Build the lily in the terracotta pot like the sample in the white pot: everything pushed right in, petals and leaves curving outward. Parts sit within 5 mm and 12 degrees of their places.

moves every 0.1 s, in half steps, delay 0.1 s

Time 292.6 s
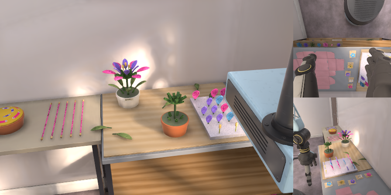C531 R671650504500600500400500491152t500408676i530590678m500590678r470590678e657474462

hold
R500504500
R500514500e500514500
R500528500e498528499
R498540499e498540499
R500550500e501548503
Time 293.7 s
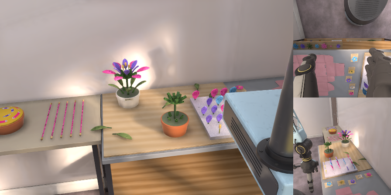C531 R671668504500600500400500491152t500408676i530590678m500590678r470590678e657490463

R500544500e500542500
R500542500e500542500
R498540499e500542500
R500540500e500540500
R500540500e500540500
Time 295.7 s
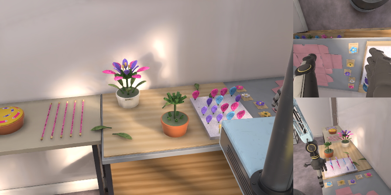C531 R655677522512598515401513496152t500408676i530590678m500590678r470590678e635503467

R419496589511504494500
R418498591511504496500
R417502592508502497500
R419502593507502499500
R419504593505502502500
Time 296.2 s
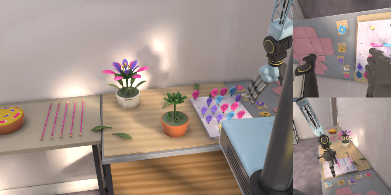C531 R633676546516596522401517500152t500408676i530590678m500590678r470590678e612507477

R417504592507502503500
R419506593507502505500
R417508594506502507500
R419510593503502508500
R419512593503502508500
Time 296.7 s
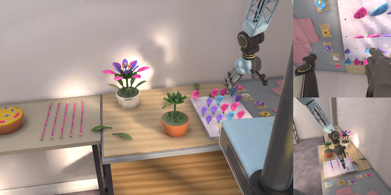C531 R611678570513596526401512503152t500408676i530590678m500590678r470590678e602517484

R419514593502502510500
R420518591503502512500
R422522592502502516500
R422526592499502517500
R425532589498502519500
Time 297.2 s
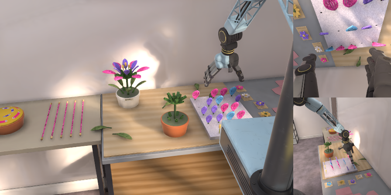C531 R590682595504597526400502506152t500408676i530590678m500590678r470590678e601533494

R429542587497500521500
R438550575497500521500e503612537
R454556560498500519500
R464556541501500513500
R484546521
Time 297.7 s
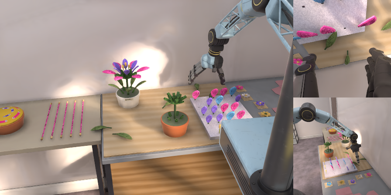C531 R574693613490597522401488507152t500408676i530590678m500590678r470590678e603561504

R495530507501500503500
R500514500
hold
hold
hold
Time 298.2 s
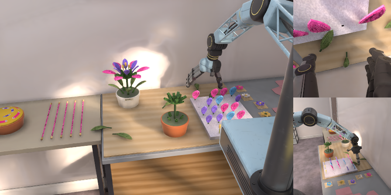C531 R572700615487597522401485507152t500408676i530590678m500590678r470590678e603570506

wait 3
R500506500
R498512499
R498520499
R498524499
R498526499
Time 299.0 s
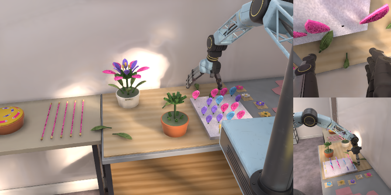C531 R572702615487597522401485507152t500408676i530590678m500590678r470590678e602572506

R497522501
R500516500
R500512500
R497506503
R493502506
